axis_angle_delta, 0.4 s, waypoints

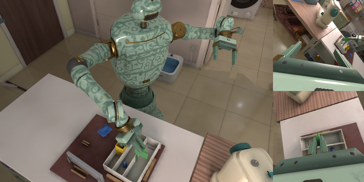R 694 -297 154, 45 32 -83, 57 -82 0, 11. L 484 290 263, 73 -44 -53, -29 -89 35, 110. Base. Camera 1062 -475 921, -63 28 -72, 42 91 -2

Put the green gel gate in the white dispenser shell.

right position: 0.5 0.2 -1.4; rotation: 0.17 -0.90 -0.41 0.4; gripper: 0.0
left position: -0.1 -0.1 0.1; rotation: -0.21 -0.84 -0.50 0.1
base: 0.0 0.0 0.0
